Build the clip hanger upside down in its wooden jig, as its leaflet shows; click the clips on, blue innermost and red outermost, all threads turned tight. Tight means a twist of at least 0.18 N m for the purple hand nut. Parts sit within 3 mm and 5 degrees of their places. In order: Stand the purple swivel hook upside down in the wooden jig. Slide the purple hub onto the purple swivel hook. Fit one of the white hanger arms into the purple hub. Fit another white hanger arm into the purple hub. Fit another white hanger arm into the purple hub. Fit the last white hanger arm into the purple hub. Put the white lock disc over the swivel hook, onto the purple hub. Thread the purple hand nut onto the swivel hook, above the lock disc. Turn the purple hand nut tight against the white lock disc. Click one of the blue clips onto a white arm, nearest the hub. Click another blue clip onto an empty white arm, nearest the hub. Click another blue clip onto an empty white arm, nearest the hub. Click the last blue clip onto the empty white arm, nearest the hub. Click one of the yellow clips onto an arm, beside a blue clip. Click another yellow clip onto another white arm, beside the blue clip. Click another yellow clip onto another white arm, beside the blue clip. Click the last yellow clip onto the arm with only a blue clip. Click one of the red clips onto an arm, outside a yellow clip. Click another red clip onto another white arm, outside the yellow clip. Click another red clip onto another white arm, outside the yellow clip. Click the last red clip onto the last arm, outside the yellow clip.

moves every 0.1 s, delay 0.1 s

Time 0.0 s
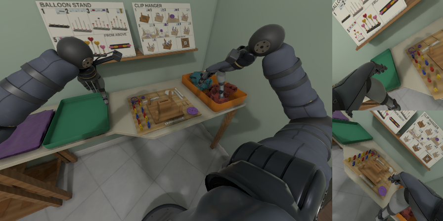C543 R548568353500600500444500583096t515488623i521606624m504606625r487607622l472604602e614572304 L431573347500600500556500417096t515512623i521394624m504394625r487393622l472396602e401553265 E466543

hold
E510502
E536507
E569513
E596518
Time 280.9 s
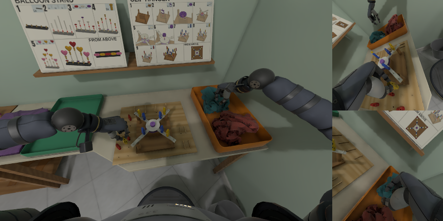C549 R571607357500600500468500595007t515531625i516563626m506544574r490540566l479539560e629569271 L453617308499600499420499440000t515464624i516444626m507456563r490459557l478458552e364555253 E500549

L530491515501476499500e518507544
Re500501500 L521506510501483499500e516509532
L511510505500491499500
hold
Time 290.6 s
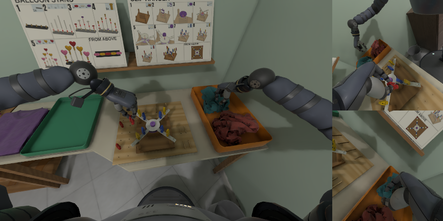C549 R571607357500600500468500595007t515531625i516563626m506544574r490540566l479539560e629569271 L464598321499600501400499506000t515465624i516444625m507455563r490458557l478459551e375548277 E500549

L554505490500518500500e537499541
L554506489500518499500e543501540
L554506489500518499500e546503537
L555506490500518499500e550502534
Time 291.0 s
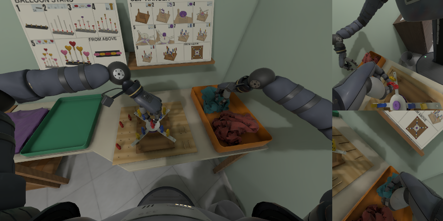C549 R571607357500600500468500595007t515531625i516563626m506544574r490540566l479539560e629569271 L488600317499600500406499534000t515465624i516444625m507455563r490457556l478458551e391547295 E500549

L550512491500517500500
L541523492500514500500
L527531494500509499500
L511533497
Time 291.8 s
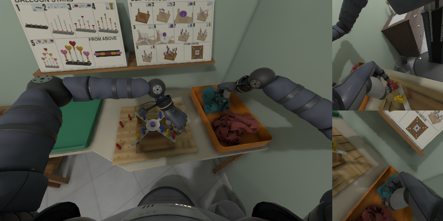C549 R571607357500600500468500595007t515531625i516563626m506544574r490540566l479539560e629569271 L510616313500600500417500556000t515465624i516444625m507455563r490457556l478458551e416555310 E500549

hold
L499501500
L499503500
L499505499500501499500
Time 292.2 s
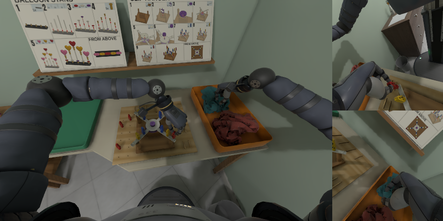C549 R571607357500600500468500595007t515531625i516563626m506544574r490540566l479539560e629569271 L509616313500600500417500556000t515465624i516444625m507455563r490457556l478458551e416555310 E500549

L499506499
L500505500
L500505500
L500505500
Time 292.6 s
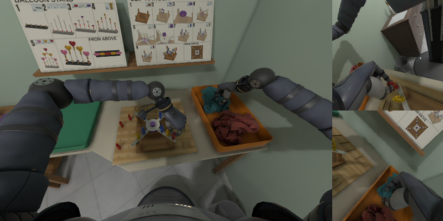C549 R571607357500600500468500595007t515531625i516563626m506544574r490540566l479539560e629569271 L509619313501600500417501556000t515465624i516444625m507455563r490457556l478458551e416557310 E500549

L500505500
hold
hold
hold
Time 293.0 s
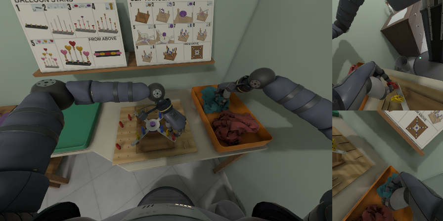C549 R571607357500600500468500595007t515531625i516563626m506544574r490540566l479539560e628569271 L509620313501600500417501556000t515465624i516444625m507455563r490457556l478458551e416558310 E500549

hold
hold
L499499499
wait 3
L500503500
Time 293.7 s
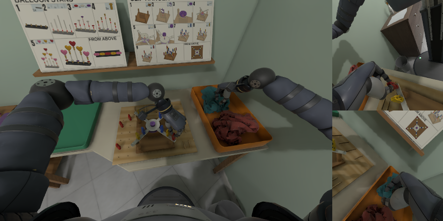C549 R571607357500600500468500595007t515531625i516563626m506544574r490540566l479539560e629569271 L509620313501600500417501556000t515465624i516444625m507455563r490457556l478458551e415558310 E500549

L500506500
L500507500
L500507500
L499508500
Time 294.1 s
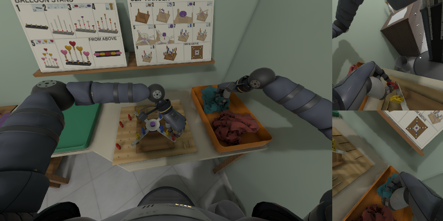C549 R571607357500600500468500595007t515531625i516563626m506544574r490540566l479539560e629569272 L509621313501600500417501556000t515465624i516444625m507455563r490457556l478458551e416559310 E500549

L499509500
hold
L499507500
L499505500
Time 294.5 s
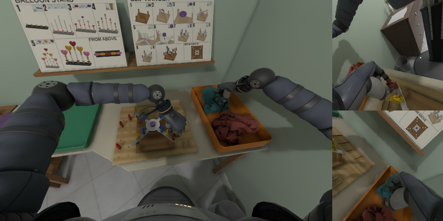C549 R571607357500600500468500595007t515531625i516563626m506544574r490540566l479539560e629569272 L510622313501600501417501556000t515465624i516444625m507455563r490457556l478458551e416560310 E500549

L499502500
L499499500
L499497499
hold
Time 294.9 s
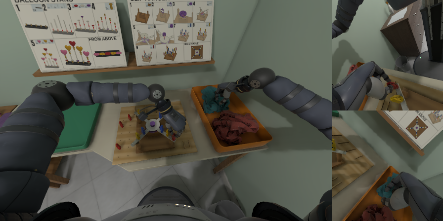C549 R571607357500600500468500595007t515531625i516563626m506544574r490540566l479539560e628569271 L509621313501600500417501556000t515465624i516444625m507455563r490457556l478458551e416559310 E500549

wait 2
L500499500
Lt501490497i501510497
Lt500497499i500503499
Lt500501500i500499500
Lt500502500i500498500
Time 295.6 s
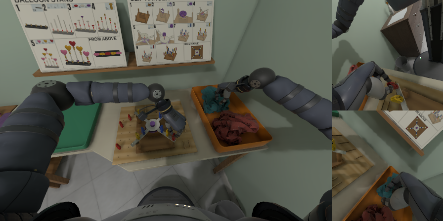C549 R571607357500600500468500595007t515531625i516563626m506544574r490540566l479539560e628569271 L509621313501600500417501556002t515466624i516443626m507455563r490457556l478458551e416559310 E500549

Lt500503500i500497500
Lt500503500i499497500
Lt500502500i499495500m500500502r500501502l500501501
Lm500502504r500502503l500502503
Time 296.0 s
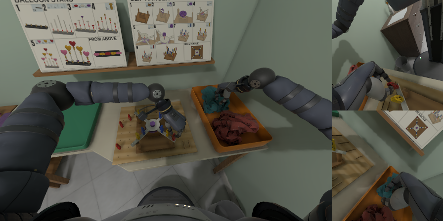C549 R571607357500600500468500595007t515531625i516563626m506544574r490540566l479539560e628569271 L509621313501600500417501556006t515469624i516440626m507455563r490457556l478458551e415559310 E500549

Lm500501507r500502507l501502506
Lm500500504l501501503
Lm500500502r500500503l500500502
Lm500500502r500500502l500500502
